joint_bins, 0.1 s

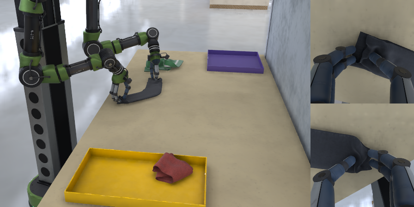R joints -40 -17 120 20 -67 149, 310 19 824, 0 0 -100, -36 -93 0, 25, tips 0 -22 145, 12 19 146, -12 21 147. L joints 40 -12 115 41 -102 95, 354 356 822, 1 0 -100, 58 -81 1, 26, tips 0 23 145, 12 -21 147, -12 -20 147. Torso joints 638. Base. Camera 1097 -1425 1571, -35 83 -43, 92 38 0

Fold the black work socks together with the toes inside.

128 126 130 128 129 128 75 128 135 129 128 122 128 128 121 128 129 129 129 128 125 127 73 128 120 128 128 135 129 128 135 128 128 128 128 128
